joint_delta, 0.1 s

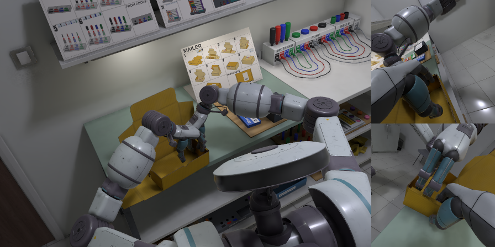R joints 121 30 -86 81 116 -70 -59, 782 13 832, 0 0 -100, -26 97 0, 6, tips 21 51 152, 30 76 154, 6 78 153. L joints 94 38 -45 112 81 -83 -10, 690 54 893, -1 -2 -100, -33 95 -1, 72, tips 22 -12 154, 30 -104 155, 6 -103 154. Torso joints 280. Base. Camera -270 260 1879, 75 -15 -64, -29 -95 -11

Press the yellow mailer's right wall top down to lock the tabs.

R499500500499500500499494t501505499i500497499m500498499 L502497496496500496500502t500500500i500500500m500498500 B500500500
